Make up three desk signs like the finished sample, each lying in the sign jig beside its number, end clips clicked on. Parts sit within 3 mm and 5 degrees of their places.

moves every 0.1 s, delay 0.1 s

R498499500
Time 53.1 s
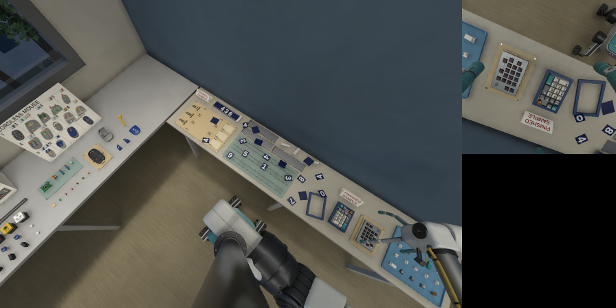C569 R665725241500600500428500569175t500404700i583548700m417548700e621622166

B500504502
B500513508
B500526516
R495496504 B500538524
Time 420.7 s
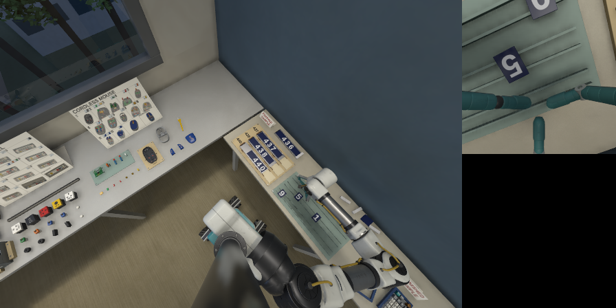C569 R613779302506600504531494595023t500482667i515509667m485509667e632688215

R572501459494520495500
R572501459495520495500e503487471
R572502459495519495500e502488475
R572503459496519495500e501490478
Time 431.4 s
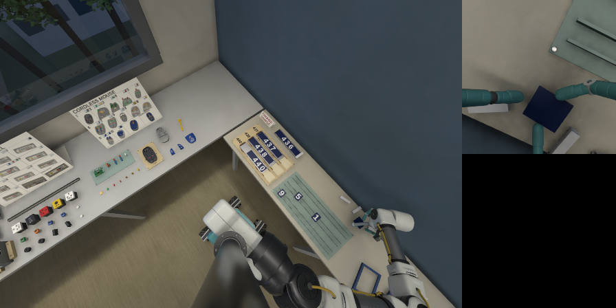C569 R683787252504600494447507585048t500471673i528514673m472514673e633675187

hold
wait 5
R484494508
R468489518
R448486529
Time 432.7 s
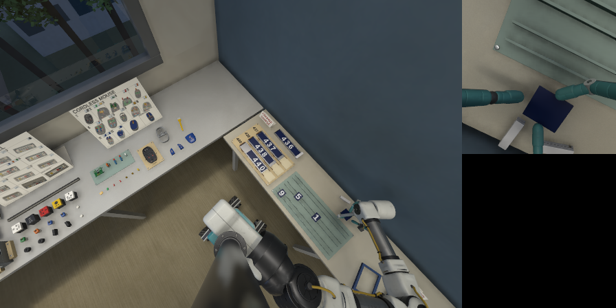C569 R662783264505600494447508584048t500471673i528514673m472514673e632675186

R422493543499498500500
R423494543
R423496542499498500500
R422497542499498500500
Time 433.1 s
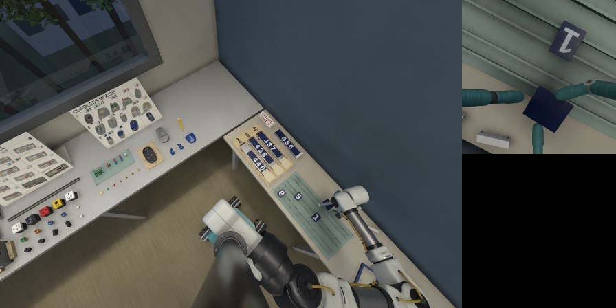C569 R637781278506600493445509583048t500471673i528514673m472514673e634679194

R422498543e498519549
R422499543499498500500
R423500543499498499500
R423501543
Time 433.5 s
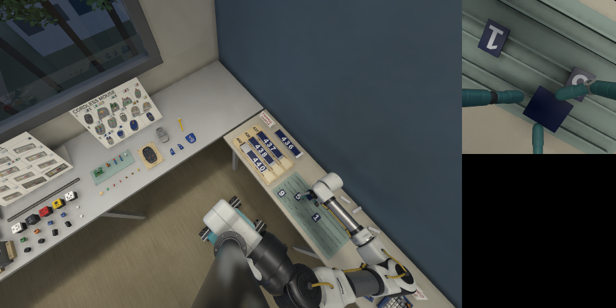C569 R613781291506599492444510582048t500471673i528514673m472514673e633685210

R423503542499499500500
R422504542499499500500e477522564
R423505542499499500500
R423507543499498500500
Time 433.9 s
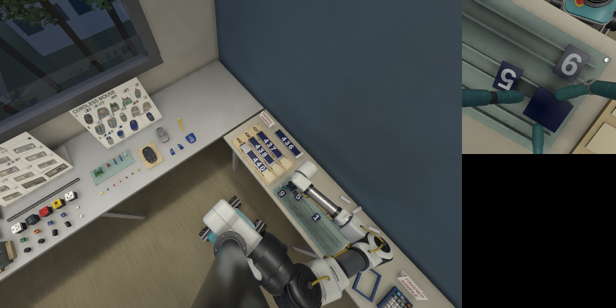C569 R589782305507599491443512581048t500471673i528514673m472514673e628693230

R425509541
R435510535
R449510527
R468507517
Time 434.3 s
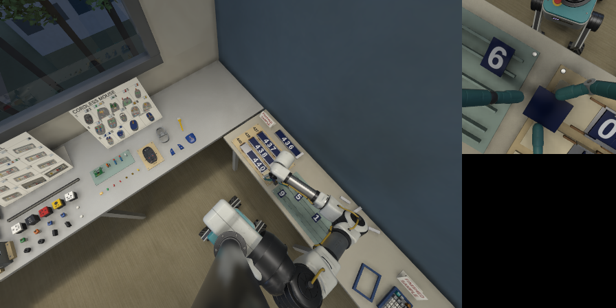C569 R566785317507599490441513580048t500471673i528514673m472514673e617700250

R484504508500500499500
R494501502
hold
hold
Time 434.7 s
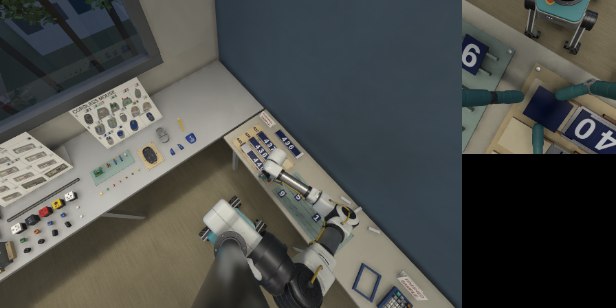C569 R561787320508599489441513580048t500471673i528514673m472514673e611702256

hold
hold
hold
R499500500
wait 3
R499499500
hold
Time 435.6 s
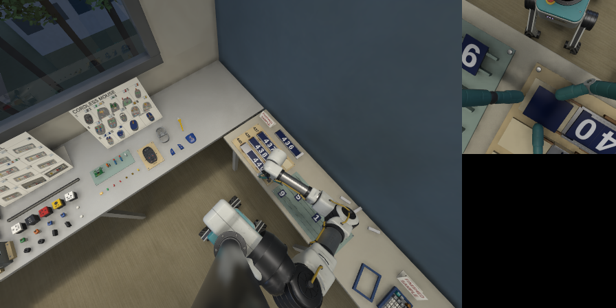C569 R561787320508599490441513580048t500471673i528514673m472514673e611703256

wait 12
R499501500497499504500
R499503500495499508500
R499504500495499508500
R499504500
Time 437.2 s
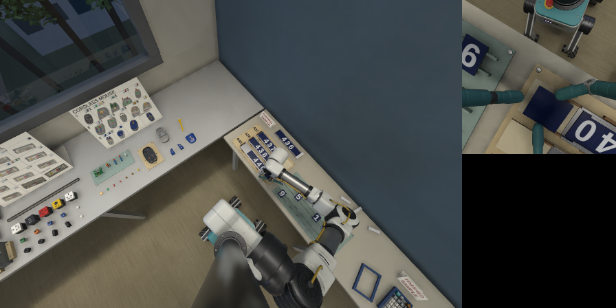C569 R561788319503599486440513579048t500471673i528514673m472514673e611703256

R499502501
R500501501500500499500
R500501501503500496500
R499502500505500493500
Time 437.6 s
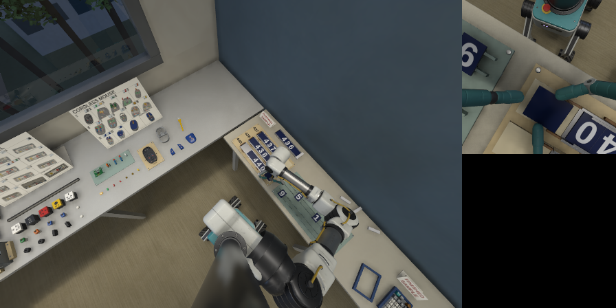C569 R561789320501599485440513579048t500471673i528514673m472514673e611703256

R498501499505500493500
hold
R499499500t500498503i497500502m502500502
R499497500t500495507i501502506m499502506e502496501
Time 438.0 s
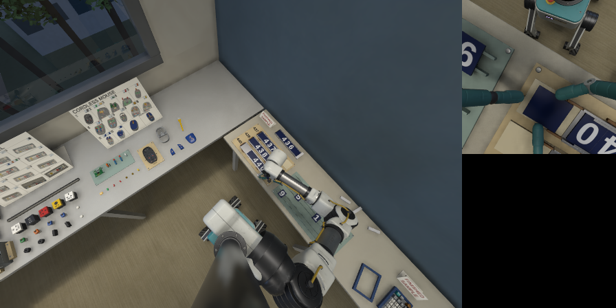C569 R561789320507599490440513579048t500471673i528514674m473514674e611704255

R499495500t500493509i503504509m496504509
R499494500i504504508m495504508
R499494500t500498503i504505507m494505507
R498494500501500501500i505505505
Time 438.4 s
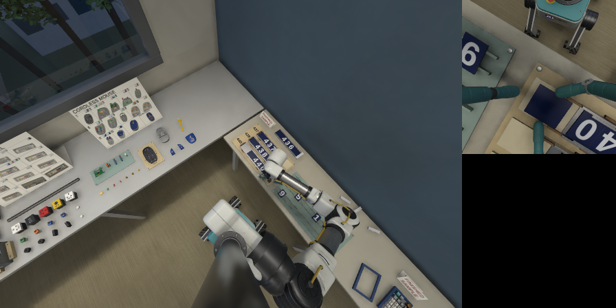C569 R561787320507599490441512579055t500464683i529516682m471516682e612702256

R496494501507500505500
R493495501514500510500i504504502m501500499
R492496501519500514500i501500500m501499498
R492496501521500516500i499498498
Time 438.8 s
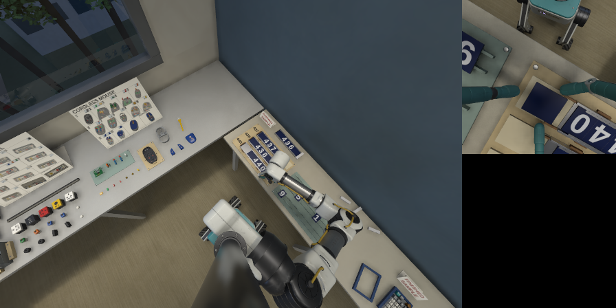C569 R560786321501600499440502580063t500464683i534521686m468519684e614702251

R491497505516500512500i498498498
R488499509
R486500514
R485500516
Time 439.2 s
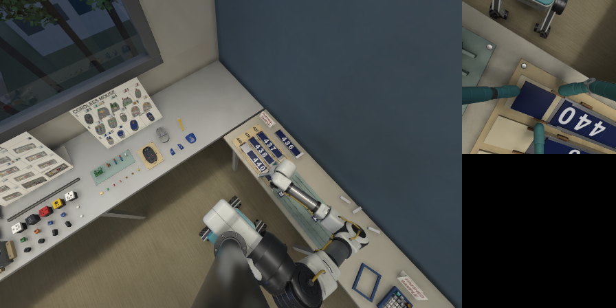C569 R556785324489598515441481579060t500464683i532518684m468518683e618705240

R490499512
hold
hold
R498500501
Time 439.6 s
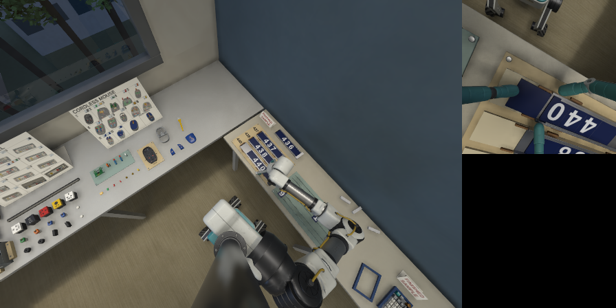C569 R553785327489598515441481579061t500462683i532518684m468519683e616706243

Rt500502500
hold
R500500499t500503500
R502500496
R502498495t500503500
R501494495
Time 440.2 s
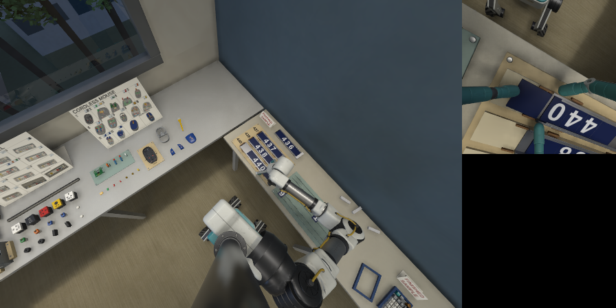C569 R554785326488598515441481579060t500465683i532518684m468519683e616706242

R490491502
R473492512t500499500
R458495521e479506533
R451500527e472508539
